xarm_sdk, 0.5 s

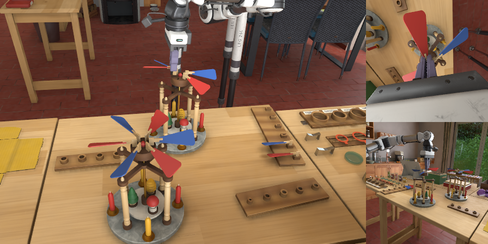R 733 -157 280, 1 -4 -100, -98 -21 0, 3. Base. Camera 1594 -136 703, -80 2 -59, -1 100 5
arm.set_servo_cartesian([733.0, -157.3, 280.4, 179.9, -2.5, -77.9])
arm.set_gripper_position(25)
base.move(0.0, 0.0, 0.0)

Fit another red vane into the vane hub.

arm.set_servo_cartesian([733.1, -157.2, 276.8, 179.9, -3.2, -77.9])
arm.set_gripper_position(1)
